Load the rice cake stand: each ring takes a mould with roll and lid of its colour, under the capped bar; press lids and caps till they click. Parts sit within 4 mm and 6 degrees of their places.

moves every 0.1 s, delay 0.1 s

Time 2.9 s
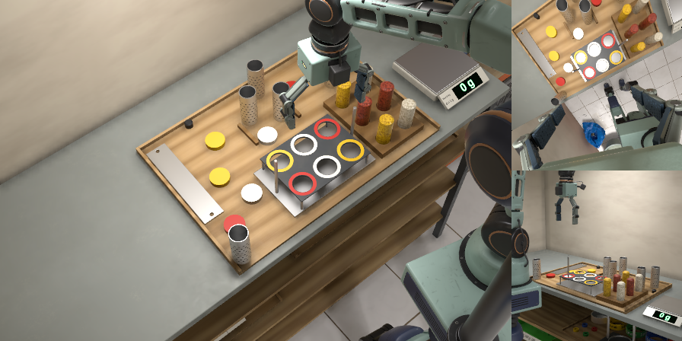C556 R517735443500600500592500540138e587652391

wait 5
Re503500504
hold
hold
hold
hold
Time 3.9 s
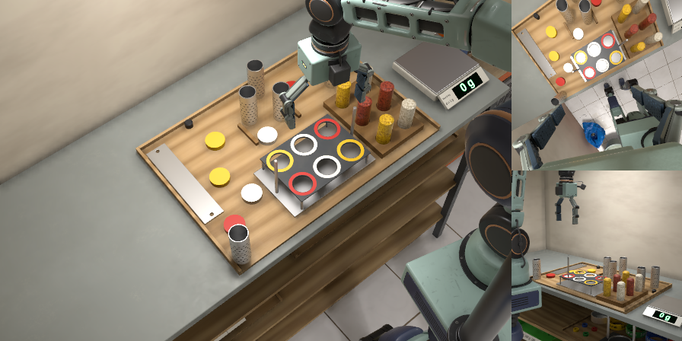C556 R517735443500600500592500540138e588652392

B503500507
B510500522
B517500539
B523500553
B526500560
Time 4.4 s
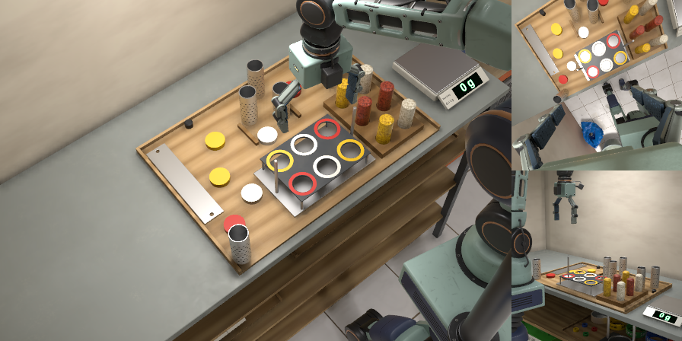C556 R513735441499600500590501544138e586652394

B526501558
B522501550
B515500534
B506500515
hold
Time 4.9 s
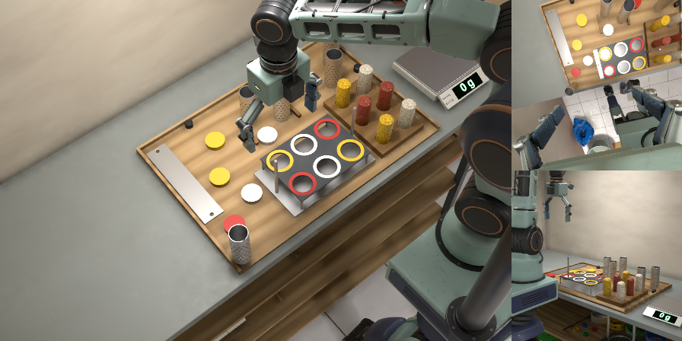C556 R495735434500600500579500561138e576652402

hold
hold
hold
hold
R496507495500500500460
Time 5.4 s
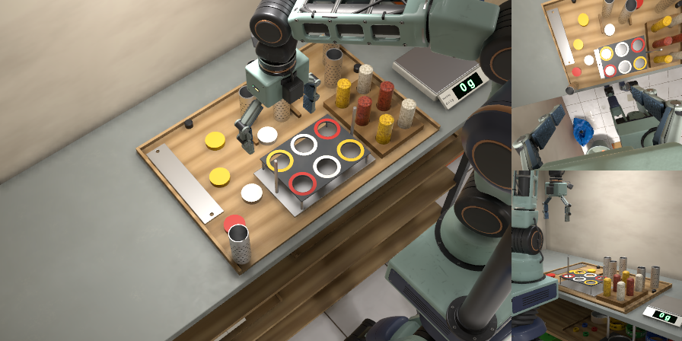C556 R495735433500600500578500562138e576652402

R491516490
R483528483
R478537478500500500460
R475541474500500500460
R476542474500501500460
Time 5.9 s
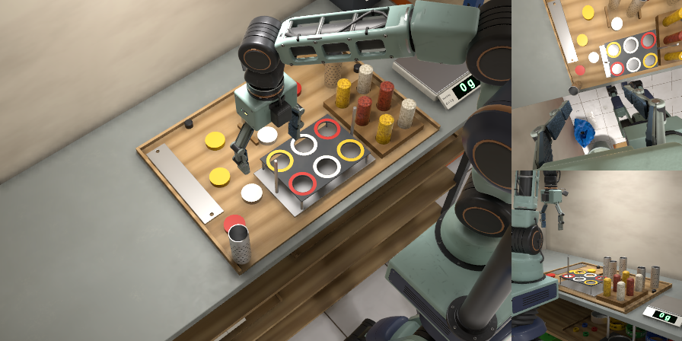C556 R490744427500600500578500562113e570654404

R476543474500501501467
R476544475
R478544477
R480543479
R486534485500500500500
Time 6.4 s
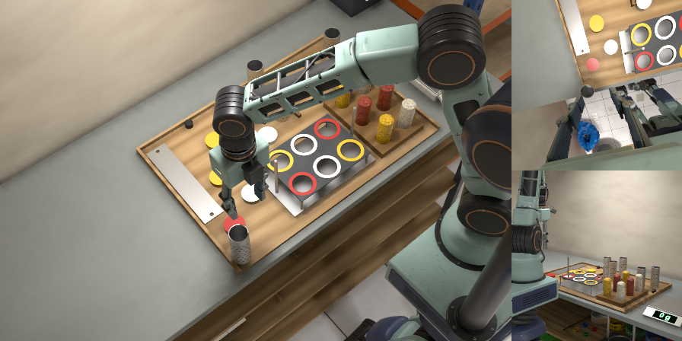C556 R476770412500600500579500561059e554659408

R492523491
R497511497
hold
hold
hold
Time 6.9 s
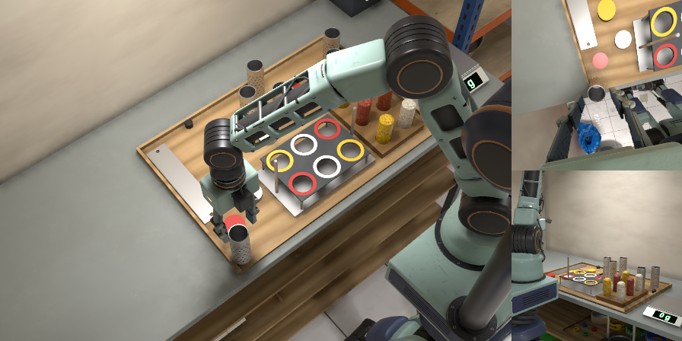C556 R471781407501600500579499561059e545664408

R500505500
R500511500
R500518500
R500522500
R500517500
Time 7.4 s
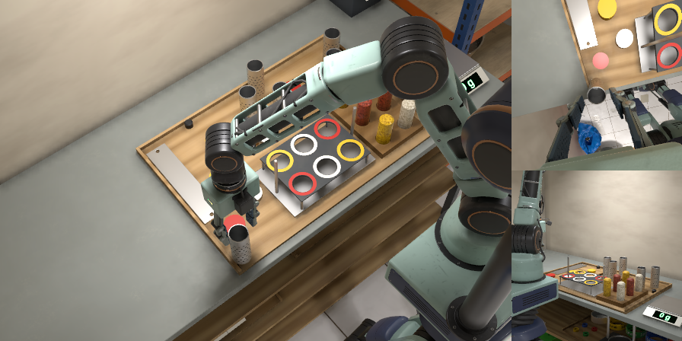C556 R471786407500600500579500561059e543665409

R500509500
R500504500
hold
hold
R500499500500500500476
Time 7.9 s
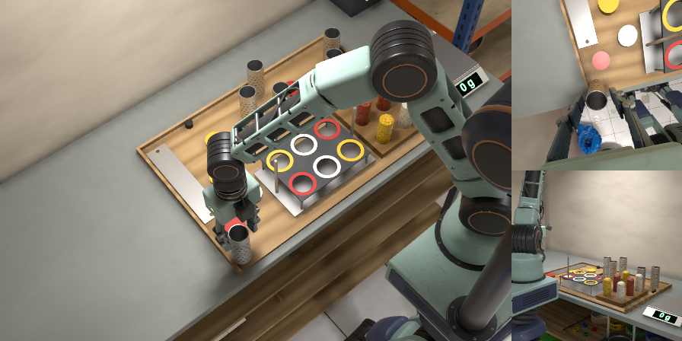C556 R471791407500600500579500561059e541667409

hold
R500500500
hold
hold
hold
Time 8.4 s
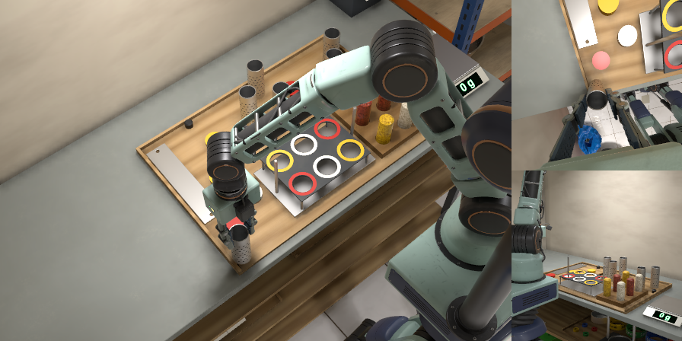C556 R471791407500600500579500561043e541667409

hold
R500501500500500500490
hold
hold
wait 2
R501493501
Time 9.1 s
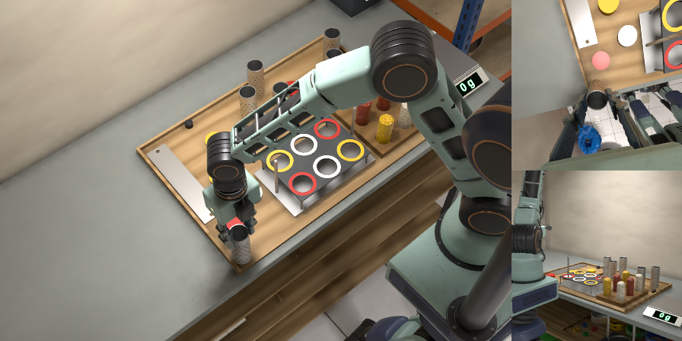C556 R471791407500600500579500561042e541667409

R504485504
R512477513
R522474522
R528476529
R531481532
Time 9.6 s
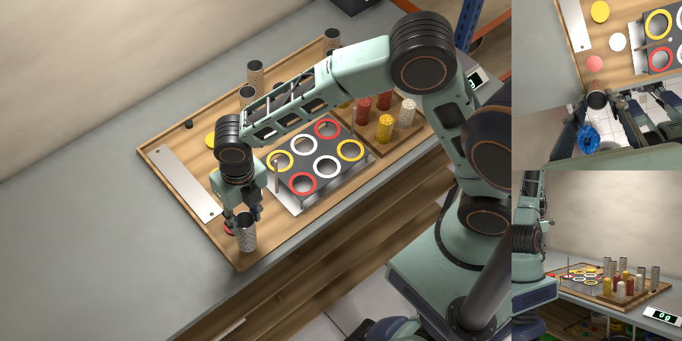C556 R476782413500600500579500561042e549662409

R533484534
R533486535
R533488535
R533490534
R533493534
